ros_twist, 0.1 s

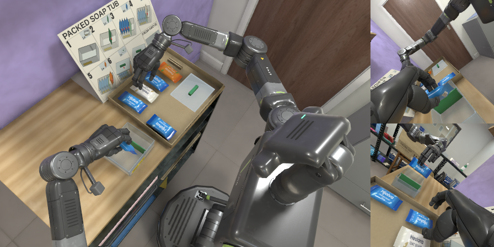R 522 -265 966, 6 27 -96, 22 94 27, 55, tips 15 12 124, 24 82 125, 7 82 125, -10 41 65, -21 39 59. L 454 -2 984, -10 -40 -91, 26 87 -42, 17, tips 15 -29 124, 24 -61 126, 6 -61 126, -10 -42 56, -22 -41 51. Base. Camera 232 237 1733, 9 -47 -88, -90 -42 13

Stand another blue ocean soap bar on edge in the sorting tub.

right_twist: {linear: {x: 0.055, y: -0.202, z: -0.065}, angular: {x: -0.39, y: 0.10, z: -0.10}}
right_gripper: {position: 0.055}
right_thumb: {thumb_x: 0.000, thumb_y: 0.000, thumb_z: 0.000}
right_index: {index_x: 0.000, index_y: 0.000, index_z: 0.000}
right_middle: {middle_x: 0.000, middle_y: 0.000, middle_z: 0.000}
right_ring: {ring_x: 0.000, ring_y: 0.000, ring_z: 0.000}
right_little: {little_x: 0.000, little_y: 0.000, little_z: 0.000}
left_twist: {linear: {x: 0.008, y: 0.040, z: 0.002}, angular: {x: 0.67, y: 0.05, z: 0.21}}
left_gripper: {position: 0.002}
left_thumb: {thumb_x: 0.000, thumb_y: 0.000, thumb_z: 0.000}
left_index: {index_x: 0.000, index_y: 0.000, index_z: 0.000}
left_middle: {middle_x: 0.000, middle_y: 0.000, middle_z: 0.000}
left_ring: {ring_x: 0.000, ring_y: 0.000, ring_z: 0.000}
left_little: {little_x: 0.000, little_y: 0.000, little_z: 0.000}
cmd_vel: {linear: {x: 0.000, y: 0.000}, angular: {z: 0.00}}
